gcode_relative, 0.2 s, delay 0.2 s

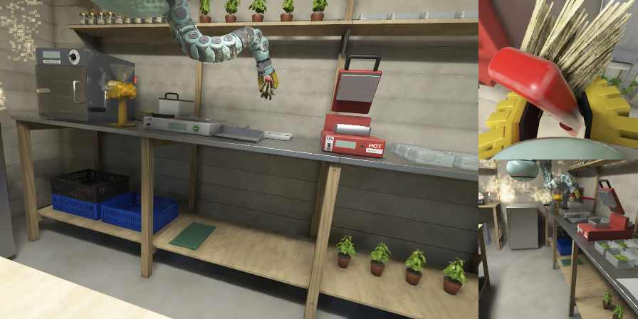R 510 -363 1129, 44 -27 -86, -7 94 -33, 33. Camera -648 -575 1008, 94 27 -20, 29 -95 8

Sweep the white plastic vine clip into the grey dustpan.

G91 G1 X-13.3 Y46.7 Z-1.0 A2.5 B2.8 C0.5 S0.0
